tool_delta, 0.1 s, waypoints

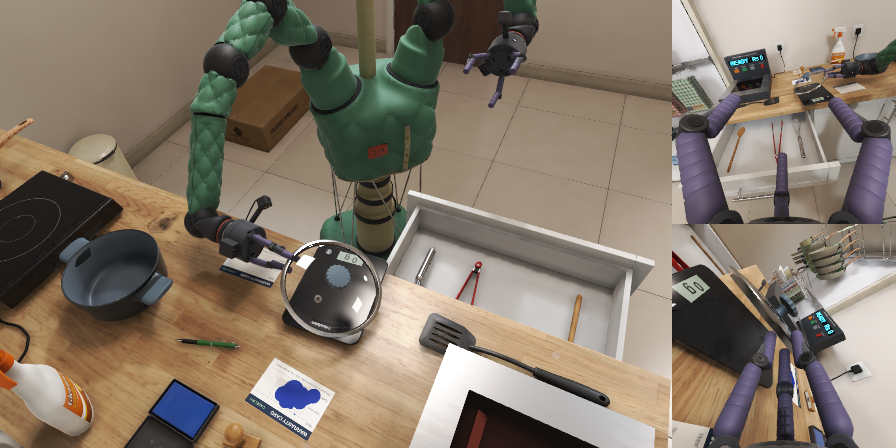R -156 695 526, 86 -1 -51, 0 -100 0, 21. L 293 536 864, -50 7 -86, -83 -30 46, 102. Camera 946, -7 75 66, 100 9 0

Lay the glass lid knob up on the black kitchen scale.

R500466492513500500479 L500500499500500500500
